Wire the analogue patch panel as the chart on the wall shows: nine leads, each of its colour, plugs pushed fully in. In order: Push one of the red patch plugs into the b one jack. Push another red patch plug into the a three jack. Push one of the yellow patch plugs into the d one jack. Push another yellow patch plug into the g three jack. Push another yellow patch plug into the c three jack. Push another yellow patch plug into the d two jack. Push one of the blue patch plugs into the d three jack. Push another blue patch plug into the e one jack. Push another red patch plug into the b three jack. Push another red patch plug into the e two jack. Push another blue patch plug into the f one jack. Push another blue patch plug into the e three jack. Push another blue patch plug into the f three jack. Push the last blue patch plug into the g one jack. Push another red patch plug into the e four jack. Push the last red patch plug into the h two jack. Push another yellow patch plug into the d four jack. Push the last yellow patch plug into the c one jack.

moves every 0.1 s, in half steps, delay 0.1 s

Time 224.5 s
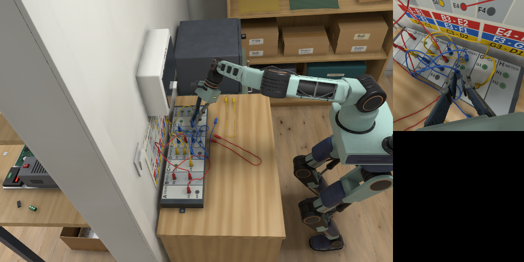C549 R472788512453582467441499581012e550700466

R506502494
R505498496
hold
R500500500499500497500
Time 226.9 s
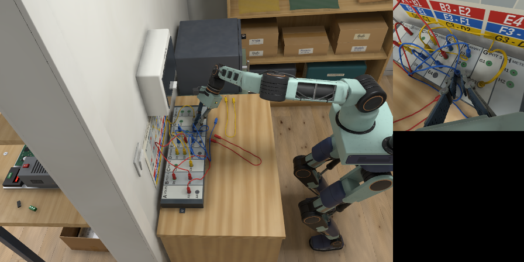C549 R473793511453582467441499581013e549702466

hold
hold
R500502500500500500515
R502498501
R506476506
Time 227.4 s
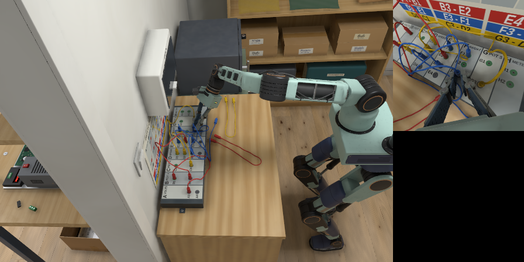C549 R473794511453582467441499581025e549702466

R514452512e508476495
R524432518507498500500
R531428522517496499500
R530452520533490497500
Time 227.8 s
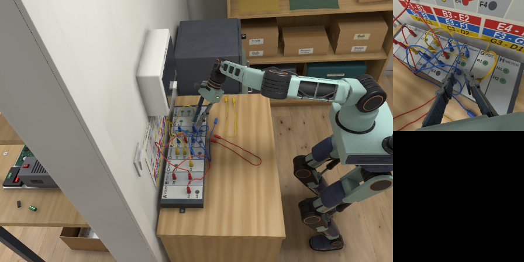C549 R478781515453584471440494580028e553694463

R528488516549486494500
R523512513559482491500e517522404
R525518514561480487500e517540404
R523522515558482485500e519550409
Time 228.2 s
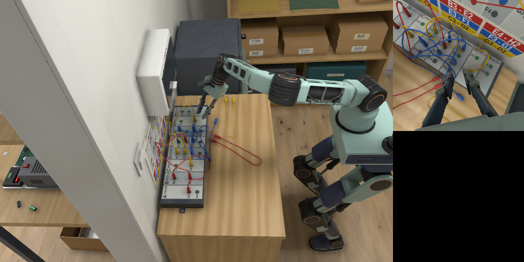C549 R483780517460591497431472567028e556696445

R523524515555482481500
R523524515556482477500
R523524515554482476500
R523524515552482472500
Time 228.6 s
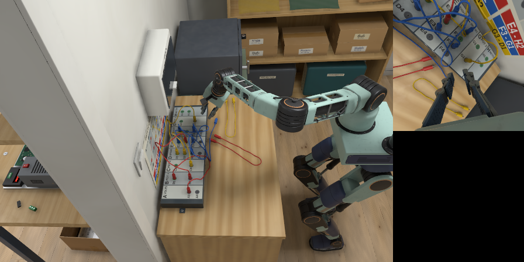C549 R489785521474590534417461539028e561710428

R523524515551484469500
R522526514549486465500
R520524513547486464500e520610473
R517522514543488464500
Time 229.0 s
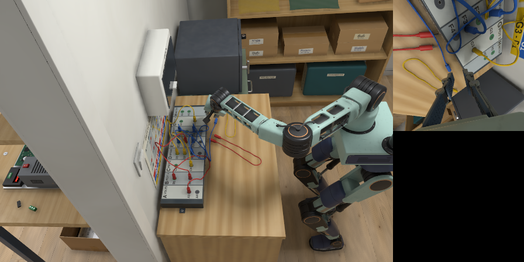C549 R493790524490577563405474516028e565731420

R515522510539492466500
R510524507532494469500
R507526504527496473500
R502530504516498482500
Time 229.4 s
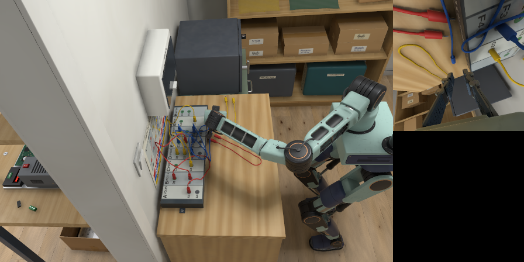C549 R495794525501562578401493508028e567748421

R501532503508498491500e499520509
R500520500
hold
hold
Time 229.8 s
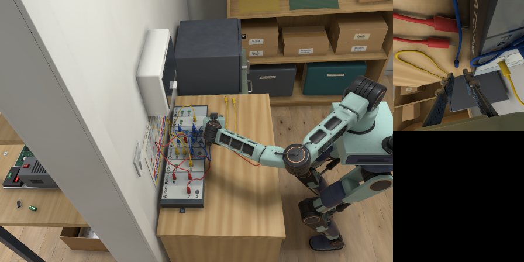C549 R495799526504557582400498506028e567751422

hold
R501516498497500501500
R499530497
R498530499
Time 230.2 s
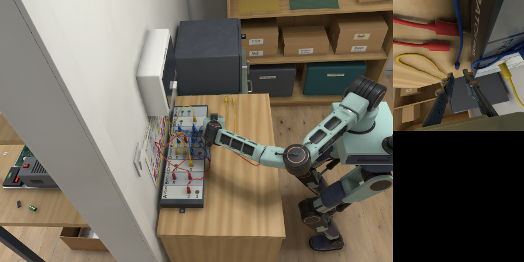C549 R495802525504558581400498506028e567752423

R500524500e495498504
R500514500e496488499
R498506499e496488499
hold
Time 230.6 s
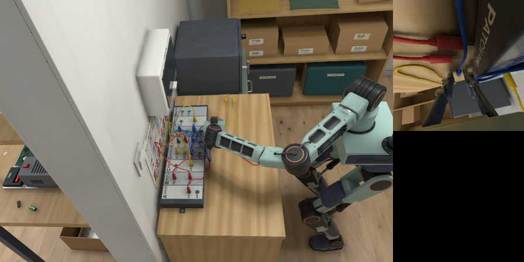C549 R495806525504558581400498506028e566751423

hold
hold
R500500500500500500472
hold
hold
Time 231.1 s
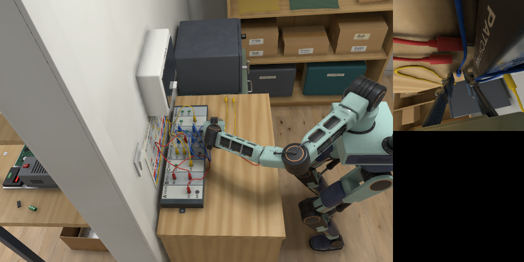C549 R495806525504558581400498506019e566751423

hold
hold
hold
hold
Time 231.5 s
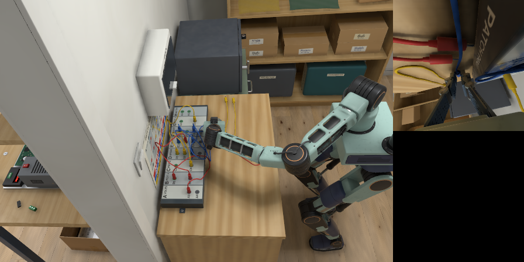C549 R495806525504558581400498506013e566751423

hold
R500476500
R500450500499502502500
R497424498495506516500
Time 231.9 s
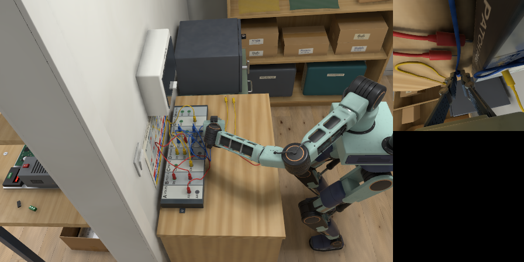C549 R495799525504559581400496507013e566748422

R491410499491512532500
R485398497488516540500
R479394499486520543500
R476396496485522545500
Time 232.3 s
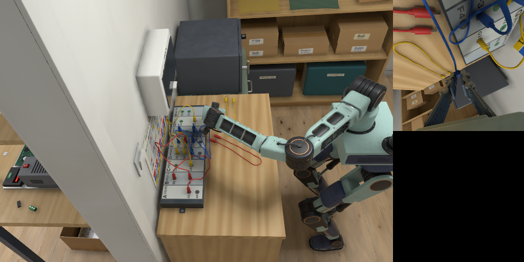C549 R492777525494566575408468521013e566733419

R473394497484522547500
R472398496481524547500
R467400495478526548500
R464410496475528546500
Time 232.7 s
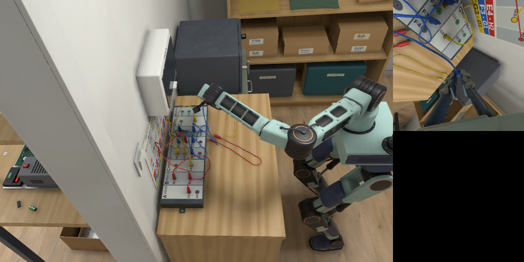C549 R485755524483573567430443544013e565717421

R464422496473528545500
R464434496472528544500
R464448493472528544500
R464466493468530541500
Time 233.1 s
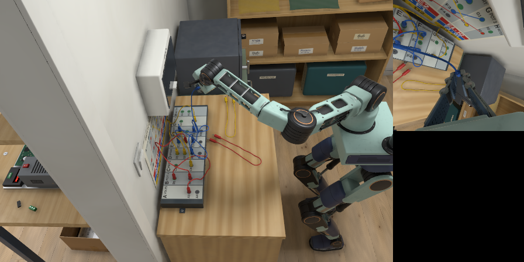C549 R477742523471578555463437569013e563706426

R462480492467532540500
R463496495465532539500
R464510493464532536500
R467524495461532534500
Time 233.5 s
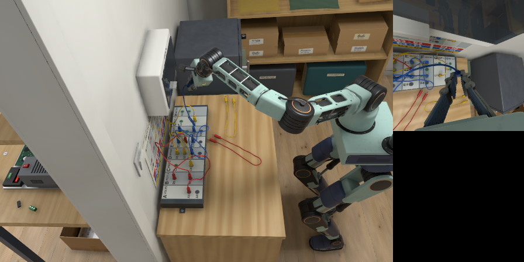C549 R470742521461581543499453588013e561701432

R467536495459532533500
R469546496461532530500
R473552494461530527500
R479552496464526522500
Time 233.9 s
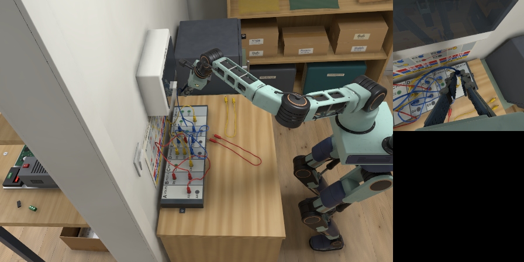C549 R464751521452582530525480595013e559700437

R487548498472520517500
R493546500483512511500
R496544499492506505500e494516501
R498526499e497514498
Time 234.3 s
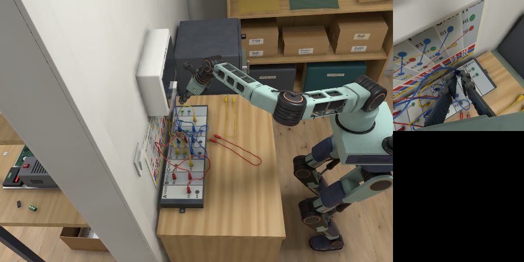C549 R461761521447582524536496593013e557702438

R501510498e499506497
Re500500500
hold
hold
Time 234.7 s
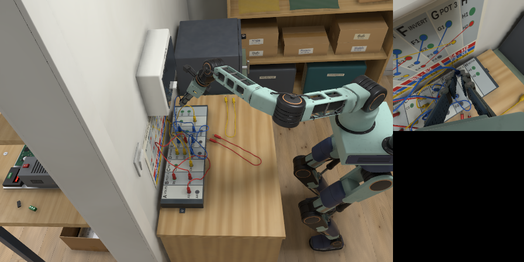C549 R462762520448582524536496593013e557703438

R498502503497502501500
R497510505496504499500
R498526503497504501500
R499540502
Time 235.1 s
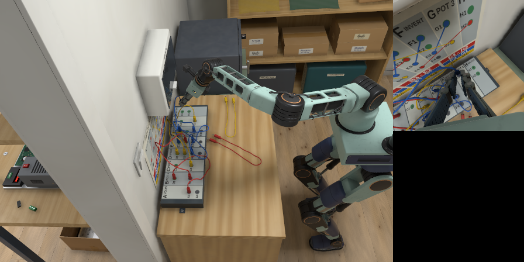C549 R461765521448582523538498592013e556703439

R500550500
R500554500e492532497
R496554499
R490556501
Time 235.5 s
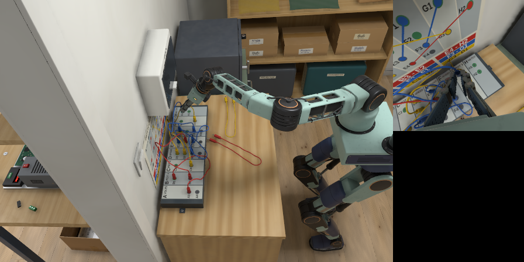C549 R460777521448582524538498592013e555709439

R492556502
R497554501
R499538502
R495522504
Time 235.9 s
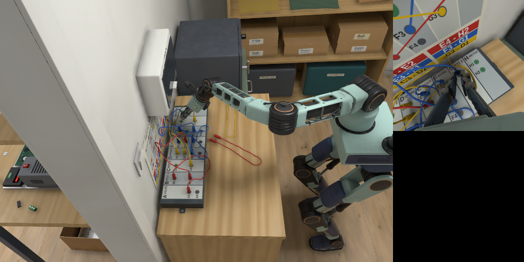C549 R459787521448582524539498592013e554714440

R488508511
R484502518
R488500514
R495500504
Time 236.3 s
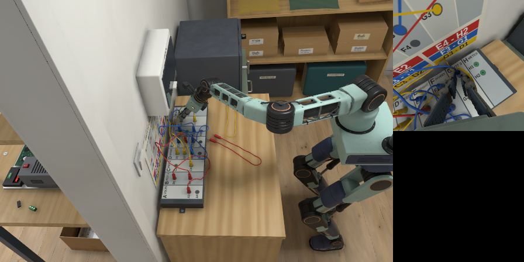C549 R457788524448582523538498592013e552716444

hold
hold
R502502501
R502504501e497510501
R500506500
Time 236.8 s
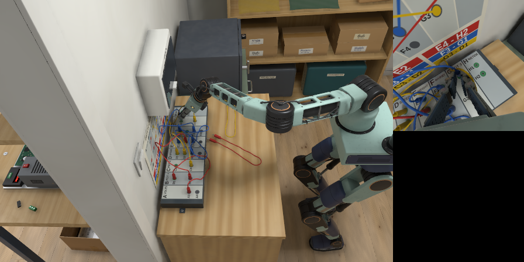C549 R457788524448582524539498592013e552717444

R498508499
R500512500
R502516501
R503520499
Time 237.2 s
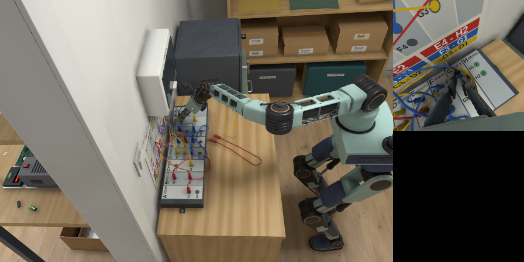C549 R457790524447582524538498592013e552718443

R503526499
R503530499499500497500
R504532498
hold
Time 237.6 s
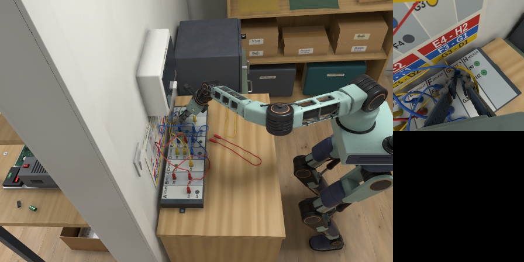C549 R457793524447581524539498592013e552719443

hold
R503512499
R502504501
R502502501
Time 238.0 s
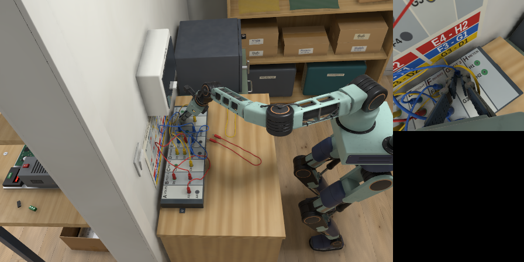C549 R457793524447581524539498592013e552719443

hold
hold
R502502501500500500515
hold
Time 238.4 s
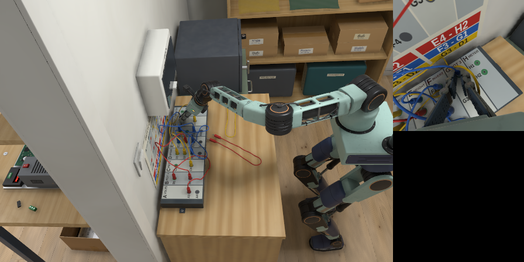C549 R457793524447582524538498592013e552718444

R500502500
hold
hold
hold
R503486499
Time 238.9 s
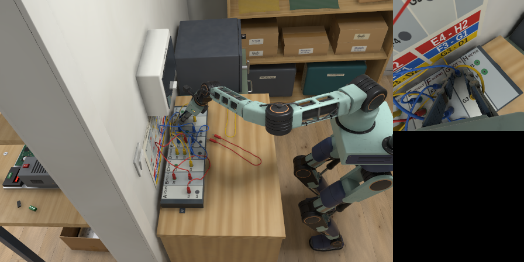C549 R457793524448582524539498592028e552719444

R507462497e507482490
R513434494e510470485
R520410491e515454481
R524404489506492499500
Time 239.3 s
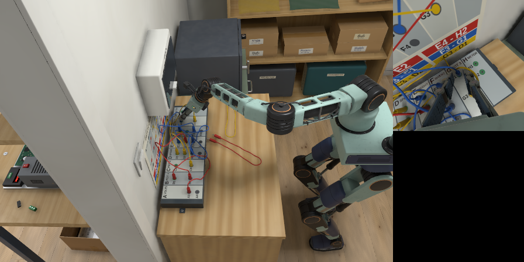C549 R459783523447582524538498592028e554712440

R529416485515480495500
R528444483524470492500
R525478480532460492500
R522504481537456491500e520514458
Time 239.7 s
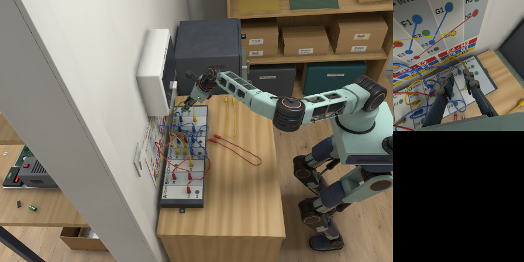C549 R466768519446580525517481597028e559705433

R524516482540456490500e518526457
R524522482538454489500e520526458
R524522482538454489500e518532462
R525524480539456487500
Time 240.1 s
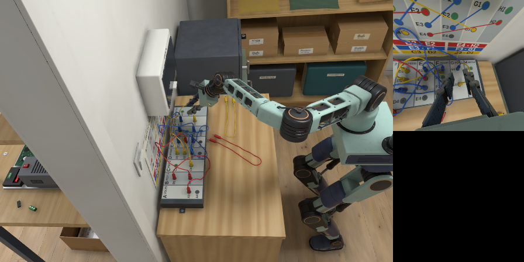C549 R470771516443577529487457590028e563711424

R524524478539456487500
R525524480539456487500
R525524480541458489500e528554461
R526524479542458487500e531564460
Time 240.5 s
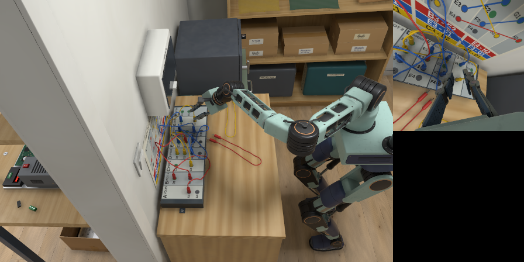C549 R476777511439573532453435560028e568720416

R526524479543458485500
R525522480541458484500e530566472
R525524480541460484500e534572474
R524522482543460485500e536572478
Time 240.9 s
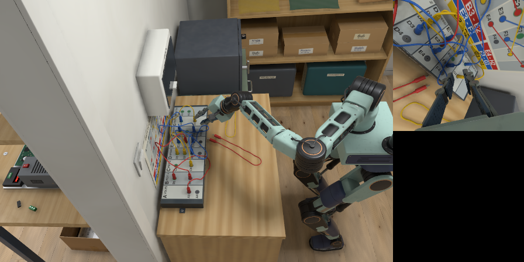C549 R481781507438570535434429524028e576735409

R525524480543460485500
R522522481541462484500e538540479
R522522481543462482500e538514475
R522522481543462482500e537508476
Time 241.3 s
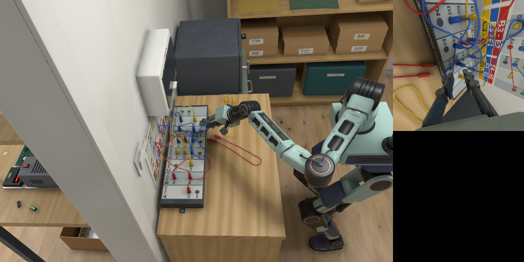C549 R487786502435565538425439476028e584744404

R521520483544462484500e536508478
R520518484545464482500e533498479
R520520484545464482500e534508481
R517520485544466481500e533518486
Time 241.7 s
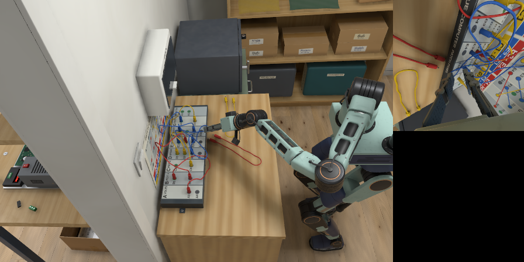C549 R490790499432561541429459443028e592746399

R515520488543468482500e531520489
R511518490537472484500e524514492
R508518495533476486500e517514497
R502522497524484489500e511510498
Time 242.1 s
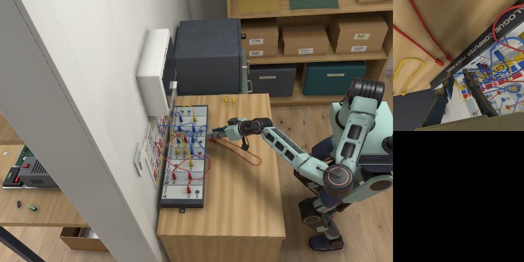C549 R493794496431558543441489420028e597750397

R501528498513492494500e503502499
R501524498504496498500e498496499
Re497496501
R500502500500500500500
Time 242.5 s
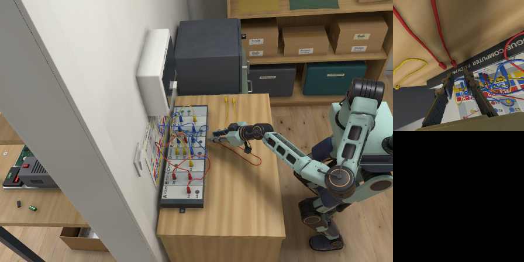C549 R494799496430557544446499416028e598750397

hold
hold
R500516500e497498501
R501530498e496494499
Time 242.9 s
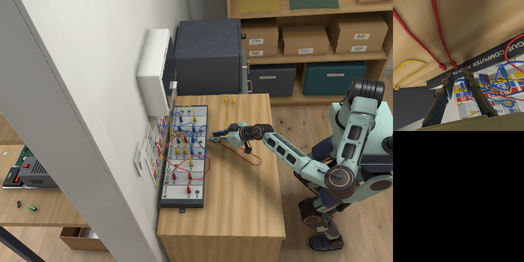C549 R494800496430557544446499416028e598750397

R501532498e499504502
R502524501e501510503
R500516500e501510503
R500508500e500502500
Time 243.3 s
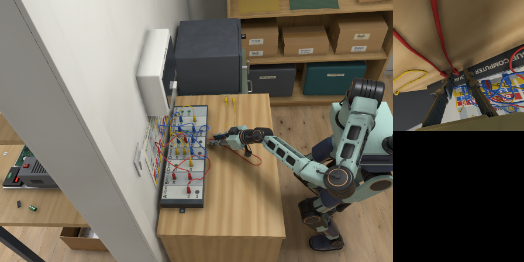C549 R494806496430556544446499416028e598752398

hold
hold
R500500500501498498472
hold
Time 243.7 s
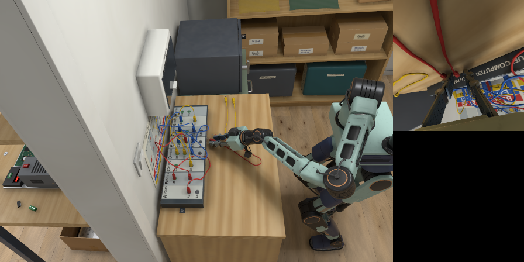C549 R494806496430557544446499416028e597752398

hold
hold
hold
hold
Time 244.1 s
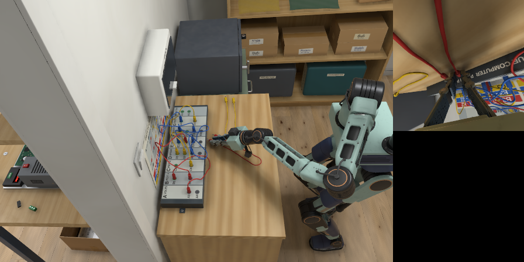C549 R494806496430557544447500415013e597752398

hold
hold
R502476497
R508450491499502502500
R521430475485506505500
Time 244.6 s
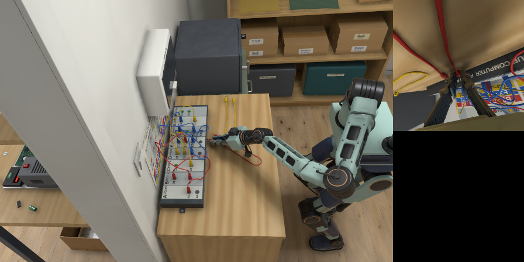C549 R494803495430557544447499415013e598747396

R532420461471512507500
R540414450462514506500
R544410443458516509500e535338490
R545412441457518508500e551332502
